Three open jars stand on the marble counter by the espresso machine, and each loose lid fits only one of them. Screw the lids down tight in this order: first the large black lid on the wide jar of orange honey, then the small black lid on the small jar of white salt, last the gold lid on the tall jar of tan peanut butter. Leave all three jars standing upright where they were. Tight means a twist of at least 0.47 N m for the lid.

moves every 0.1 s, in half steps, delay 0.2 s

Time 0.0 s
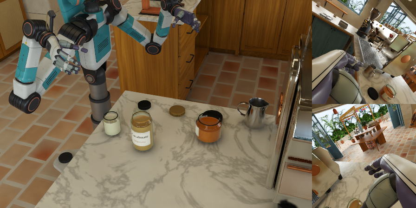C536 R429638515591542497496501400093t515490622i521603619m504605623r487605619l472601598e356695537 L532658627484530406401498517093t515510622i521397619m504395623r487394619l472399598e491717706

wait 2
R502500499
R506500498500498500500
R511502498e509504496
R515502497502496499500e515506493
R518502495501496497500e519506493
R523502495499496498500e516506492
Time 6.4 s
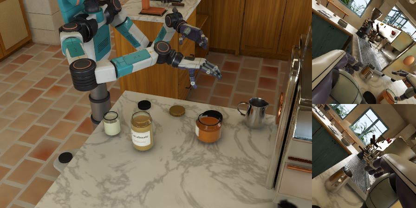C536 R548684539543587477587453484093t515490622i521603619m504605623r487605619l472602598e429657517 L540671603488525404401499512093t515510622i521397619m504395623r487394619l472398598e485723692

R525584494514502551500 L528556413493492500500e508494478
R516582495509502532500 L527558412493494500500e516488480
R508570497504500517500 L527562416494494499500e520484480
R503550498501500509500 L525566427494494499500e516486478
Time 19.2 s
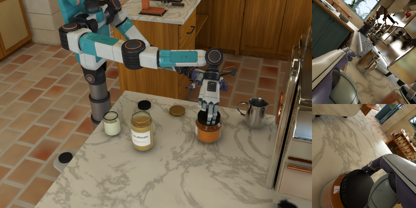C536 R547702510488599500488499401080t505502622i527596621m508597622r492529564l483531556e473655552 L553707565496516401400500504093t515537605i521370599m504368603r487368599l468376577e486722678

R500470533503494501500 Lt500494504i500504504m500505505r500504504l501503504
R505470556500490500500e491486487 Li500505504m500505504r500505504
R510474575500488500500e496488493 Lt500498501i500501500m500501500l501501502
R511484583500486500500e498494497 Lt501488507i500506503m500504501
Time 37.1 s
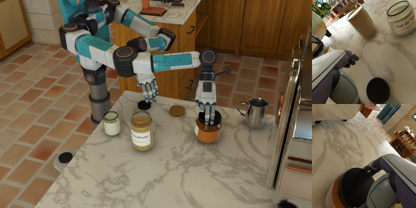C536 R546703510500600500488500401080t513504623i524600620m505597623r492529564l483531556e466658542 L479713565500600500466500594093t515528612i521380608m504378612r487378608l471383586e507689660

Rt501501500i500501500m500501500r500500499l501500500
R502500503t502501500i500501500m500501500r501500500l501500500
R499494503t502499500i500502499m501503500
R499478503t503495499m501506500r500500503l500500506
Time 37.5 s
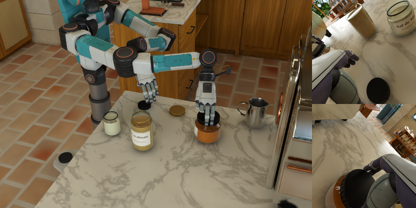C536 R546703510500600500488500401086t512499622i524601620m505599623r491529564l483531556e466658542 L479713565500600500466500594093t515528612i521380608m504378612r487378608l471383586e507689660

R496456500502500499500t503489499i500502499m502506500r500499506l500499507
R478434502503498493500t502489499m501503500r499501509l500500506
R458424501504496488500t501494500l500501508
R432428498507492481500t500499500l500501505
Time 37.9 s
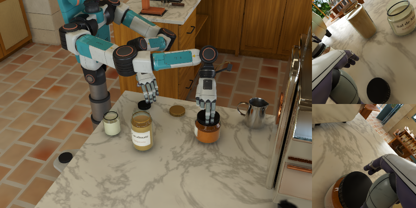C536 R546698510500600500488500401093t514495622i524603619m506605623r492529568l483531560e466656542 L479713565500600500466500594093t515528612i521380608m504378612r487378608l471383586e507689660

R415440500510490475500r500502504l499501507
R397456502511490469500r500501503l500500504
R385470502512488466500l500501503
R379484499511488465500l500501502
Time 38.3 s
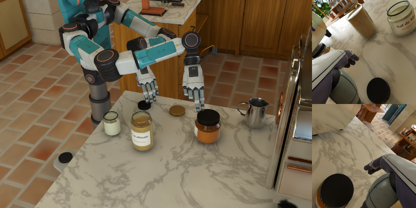C536 R533683510515599505494506400093t515489622i524603619m506605623r492530575l482531567e447654526 L479713565500600500466500594093t515528612i521380608m504378612r487378608l471383586e507689660

R377492501512488464500
R378496502511488462500
R378498502508488461500
R376500503508488461500
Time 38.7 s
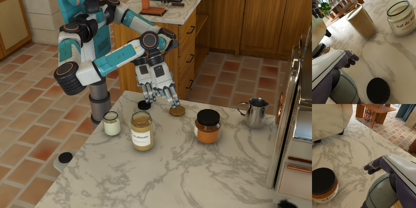C536 R509678511540591514505513401093t515490622i524603619m506605623r492531578l482532570e411658513 L479713565500600500466500594093t515528612i521380608m504378612r487378608l471383586e507689660

R377502505508488461500
R378504507508488461500e309430591
R377506505507490460500e334446611
R378508502506492458500e357464622 L500500500
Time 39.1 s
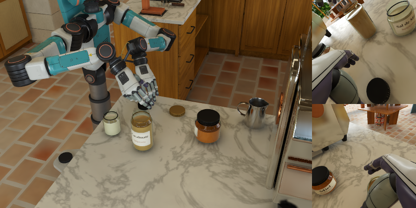C536 R483678511563574523518514403093t515490622i524604619m506605623r492531578l482532570e366648520 L479713565500600500466500594093t515528612i521380608m504378612r487378608l471383586e507689660

R379512504506492461500
R391514504505492463500
R402516503502496466500
R407526500500498467500
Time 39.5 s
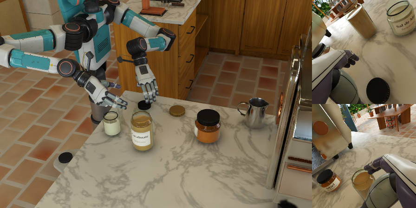C536 R458679513580551531529511405093t515490622i524604619m506605623r492531578l482532570e335638545 L479713565500600500466500594093t515528612i521380608m504378612r487378608l471383586e507689660

R408548502503496467500
R420572501503496472500
R443588503501496480500
R464590504500498486500
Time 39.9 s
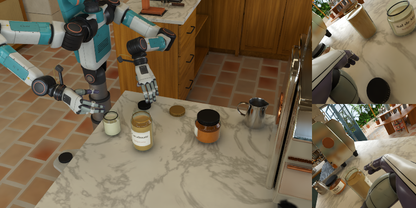C536 R437685513590529533534504406093t515490622i524604619m506605623r492531578l482532570e330627557 L479713565500600500466500594093t515528612i521380608m504378612r487378608l471383586e507689660

R478578502501498490500
R484560501
R491542501501500497500
R494526502
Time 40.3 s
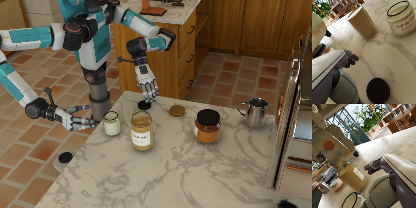C536 R427703514592517535535500406093t515490622i524604619m506605623r492531578l482532570e330638552 L479713565500600500466500594093t515528612i521380608m504378612r487378608l471383586e507689660

hold
R500502500
hold
hold
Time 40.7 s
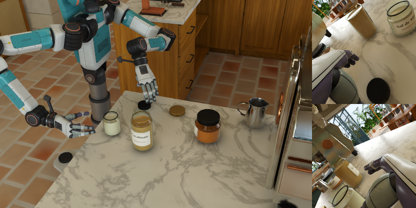C536 R425709514592515535535500406093t515490622i524604619m506605623r492531578l482532570e331642549 L479713565500600500466500594093t515528612i521380608m504378612r487378608l471383586e507689660

Lt500499501i500500501
Lt501497504i501504504m501502502r500506503l500501501
Lt502492507i502510508m501507505r499531509l501515512
Lt502487508i502514510m502513509r501570497l504547517
Lt500486506i502512508m502514509r503579474l508572500
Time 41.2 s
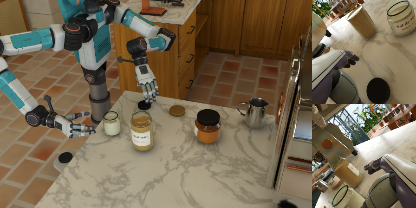C536 R426709514592516535535500406093t515490622i524604619m506605623r492531578l482532570e331642549 L479713565500600500466500594093t515526615i521381610m504379613r487381610l471384586e507689660

Li501508504m501511506r505559462l510567476
Lt499495501r503527469l507541469
Lt500498500l504514481
Lt499499499r500501497l502502496
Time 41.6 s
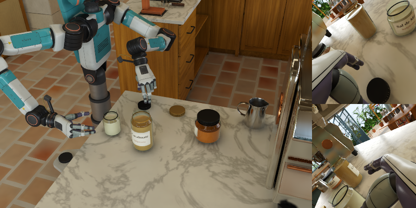C536 R426709514592516535535500406093t515490622i524604619m506605623r492531578l482532570e331642549 L479713565500600500466500594093t516511623i524395619m506394623r490465586l479460586e507689660

Lr500500499l502501498
Rr499501503l500500501 Lr500500499l502501497
Ri499500500m499500500r498507521l500502511
Ri498500500m498500500r496533541l494521530
Ri498500500r497560539l489550533 Ll501500498
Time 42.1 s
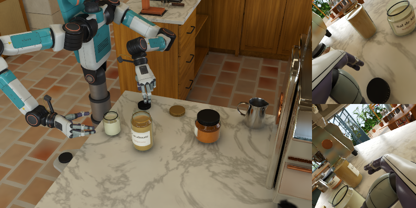C536 R426709514592516535535500406093t515490622i524604619m506605623r491531578l482532570e331642549 L479713565500600500466500594093t515510622i524396619m506395623r491468579l481467574e507689660

Rr498561522l490563517
Rl495546502
Rr500519498l499523495
Rr500510498l501508497
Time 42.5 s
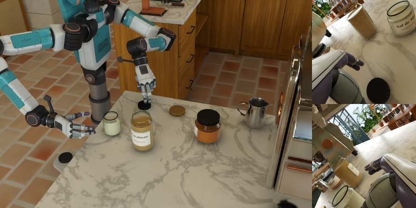C536 R426709514592516535535500406093t515490622i522604619m504605623r488583623l472575606e331642549 L479713565500600500466500594093t515510622i524396619m506395623r491469578l481468571e507689660

R508504505t500502500r500505498l501505498 L500508500t500495500i500503501m500503500
R524516508t500509502i500497501m500498500 L500530500t500493500i500506502m500507500
R545526514t500502500i500499500m500499500r500501499 L500544500i500509503m500510500
R562530522i500499500m500498500r500500499e512550478 L502546499t500494500i500508502m500505500
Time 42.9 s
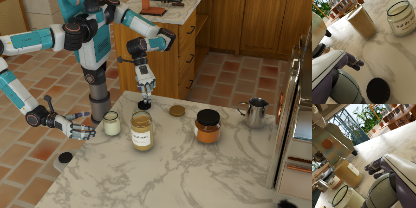C536 R426710514592516535535500406093t515490622i521604619m504605623r488604620l472599600e331643548 L479714565500600500466500594093t515509622i524396619m506395623r491469578l481468571e507689660

R567524526e509556485 L502542499t500495500i500503501m500505500
R561514525 L501530502t500499500i500499500m500501500
R548506519 L499518503t500498500i500501500m500503500
R533502514r500500501 L500508500
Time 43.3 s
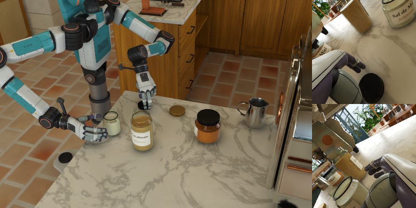C536 R439715518592515535535500406093t515493622i521602619m504604623r487604619l472600599e334653544 L479723565500600500466500594081t515501622i524405622m506404623r491469578l481468571e505694662

R521502510
R509500503
R501498502500498500500
hold
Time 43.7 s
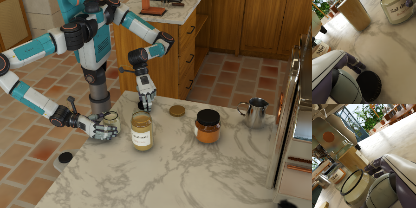C536 R447716521592516535535500406093t515492622i521602619m504603623r488604619l472600599e335659542 L479726565500600500466500594077t515499622i524406622m506406623r491469578l481468571e504695662

R500500500
Rt500504500i500499501m500497500r500498500l500498501 Lt500497500i500511501m500503500
Rt500508500i500496502m500494500r500494500l500495502 Lt500494500i500514501m500507500
Rt500510500i500493502m500491500r500491500l500493503 Lt500491500i500511501m501510500
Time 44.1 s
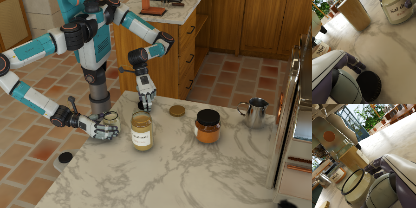C536 R447716521592516536536500407093t515492622i521602619m504603623r488604620l472600599e336659542 L479726565500600500466500594077t515499622i524406622m506406623r491469578l481468571e504695662

Rt500511500i500491502m500489500r500489500l500495503 Lt500489500i500507500m501511500
Rt500511500i500490502m500489500r500490499 Lt500491500i500505500m500511500
Rt500509501m500489500r500490500l500497501 Lt500502500i500501500m500505500
Rt500498500i500492501m500494500r500490500l500495502 Lt500497500i500504500
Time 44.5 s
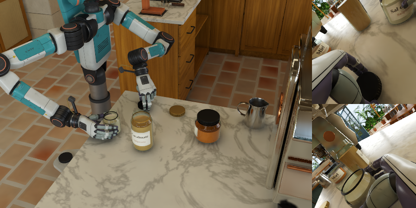C536 R447716521592516536536500407078t515502622i521595621m504594623r488594620l472594602e336659542 L479726565500600500466500594058t515491622i524419623m507416623r491469578l481468571e504695662

Ri500495501m500495500r500495500l500492503 Lt501476496i499513499m500511497r500501496l501501497
Rt500514500i499488501r500499500l500492503 Lt503458489i498521497m499519494l502501496
Rt502536495i499482500m500492499r500498500l500493502 Lt504454485i498525496m499523493r500501496
Rt504552487i499473498m500488498r500496500 Lt504454484i497529494m499526492r500501496l502500496
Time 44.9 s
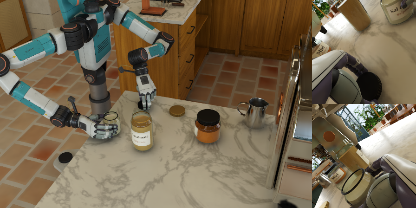C536 R447716521592516536536500407069t515502622i521588623m504585623r488585620l472589604e336659542 L479726565500600500466500594055t515490622i524421623m506420623r491469578l481468570e504695662

Rr500495500 Lt504453482m500527491r500501496l502500496
R499496498t504550485i499471497m500484497l500498500 L500494500r500501496
R499486498t504550484l501497501 L500482500r500501496l501500496
R503480508498498501500r500494500l501500500 L500462500e510478494
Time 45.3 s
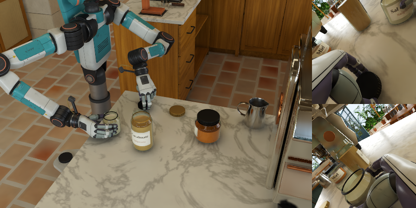C536 R447716522592516536536500407064t515506623i521586623m504584623r488585620l472582606e336659542 L479726565500600500466500594052t516488623i524422623m505420623r492470573l483469564e504695662

R507476526497490502500l501502500 L499442503499498498500t503455483i497527495m500525492r500501496l500501496e512466490
R515478545498482504500t505548484m500485497l500499500 L499424503t502459486i497525496m500523494r500501496l500500496e514458484
R519486559499476506500t504546486i501473497r501495500 L501408502t502464488i497522496m500521494r500501496
R523492569498472504500t504544487i501474498m501486497l500499500 L494402499t502467490i497520497m499519495r500500496
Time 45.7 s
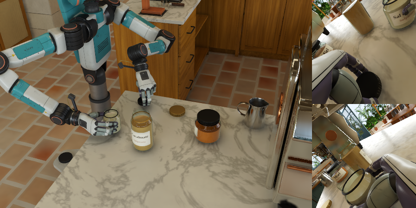C536 R448714524591517538539500408063t515507623i520586623m504584623r487585620l472583606e335656543 L479718565500600500466500594052t516488623i524422623m506420623r492471569l483469560e506691661

R525494572498470501500t503542488i501475498l500502500e522486474 L478402495501498502500t502470492i498519497m500518496
R522498571500470500500t503539490i500478499m501487498r500496500l500503499e529494472 L457418489501494502500t502471492i498518497m500517496r500499497l501500500e502426456
R522498571502470499500t503536491i500479499m500488498e535496466 L432448482500494500500t502469491i498520497m500519495e501406450
R522500567503472498500t503535492i500480499r500496500l500499500 L420476480500492500500e490410447
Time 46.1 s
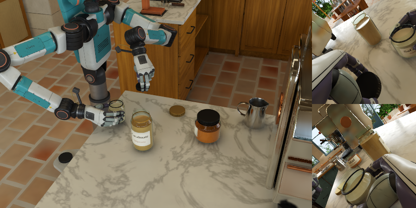C536 R452712539581520556557500418064t515507623i521586623m504584623r487585620l472583606e339653538 L478698565500600500465500594053t515488623i524421623m506419623r492472565l483469557e508680655

R520500561503474498500t503534492m500489498 L424494482500492500500t503461487i497524496m499523493e485420455
R515508550503480498500l500499500e552496459 L442506487500494500500t504456484i497527495m500526492e486442466
R513516535502486496500m500488498l500502500e558496461 L467514493t504455482i497528494m500527491e486470478
R507520519501492497500t503535492i500479499l500503499e544502472 L486514497500498500500e495488492
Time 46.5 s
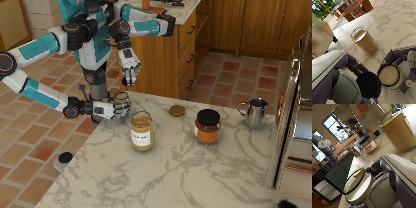C536 R456712554567518572573501432064t515507623i521586623m504585623r487586620l472584606e347653531 L462691560500600500459500591053t515488623i524421623m506419623r492471564l483469556e506661644

R503512508t503537491i500478499m500487498e525500484 L494508499t504456483m499526492e498496497
R499506503l500499500 Lt504457484i496527495
Lt503460486i496525495m499524493
Lt503464488i496523496m500521494
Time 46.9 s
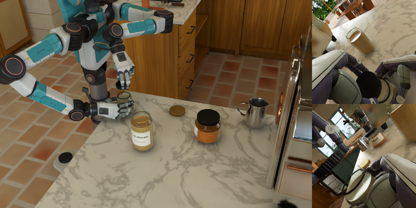C536 R458716559563516576577500437064t514507623i521586623m504585623r487586620l472586605e357652524 L457693559500600500458500591052t515488623i525421623m507419623r492471564l483469556e505656641

Rt503538491i500477499l500502499 Lt502468490i497521497m500520495
Rt502539490i500476499l500503499 Lt502469491i497520497m500519495
Rm500486498l500504499 L500506500t502471492m500518496e500496500
Rl500505499 L501520494t502469491m500519495e500490500
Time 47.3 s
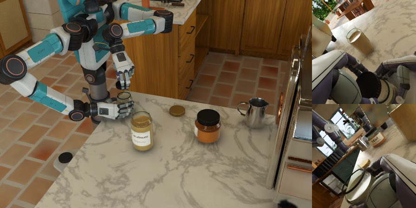C536 R458716559563516576577500437064t515507623i521586623m504585623r487586620l472585605e357652524 L457693559500600500458500591053t515488623i524421623m506419623r492471564l483469556e505657641

Rt502541488i499474498r500495500 L501528494t502467490i498522497m500520495e500486500
Rt503543488i499473498l500501500 L501524497t503461487i498525496m500523494e500496500
Rm500485498 L500518500t503456483i497528494m500526492e500506500
Rt503544487l500498501 L498512501t504454482i497529494m500527492e500506500
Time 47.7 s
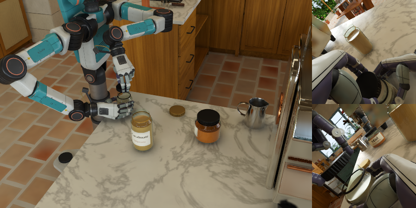C536 R458716559563516576577500437064t515507623i521587623m504585623r487586620l472591604e357652524 L458697558500600500458500591053t516488623i524421623m506419623r492471564l483469556e505655641

Rl500498501 L498506501m499527491
Rt502543487i500473498 Lt504455482
Rl500498501 Lt503457484i496527495m499525493
Lt502461486i496525495m500523493
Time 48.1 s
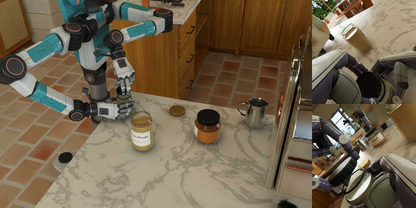C536 R458716559563516576577500437064t515507623i520587623m504585623r487586620l472589604e357652524 L457700558500600500458500591052t516488623i525421623m507420623r492471564l483469556e505656641

Lt502464488i497523496m501521494
Rt502542488l500498501 Lt502467490i498522497m501520495
L500502500
L500504500t501467490
